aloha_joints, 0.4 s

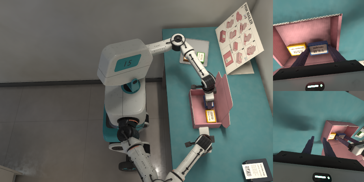R joints 114 65 -109 113 103 -58 46, 489 -204 996, 31 40 -86, -7 91 40, 39. L joints 98 17 -100 82 87 -79 66, 551 51 924, 21 0 -98, 0 100 0, 83. Torso joints 345. Base. Camera 149 -613 2329, -4 47 -88, 100 -1 -5
[1.706, 0.290, -1.740, 1.436, 1.521, -1.375, 1.158, 0.65, 1.983, 1.132, -1.901, 1.980, 1.805, -1.013, 0.797, 0.30, 0.345, 0.000, 0.000, 0.000]

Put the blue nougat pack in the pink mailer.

[1.677, 0.288, -1.751, 1.434, 1.495, -1.352, 1.165, 0.77, 1.983, 1.132, -1.901, 1.980, 1.805, -1.012, 0.797, 0.30, 0.345, 0.000, 0.000, 0.000]
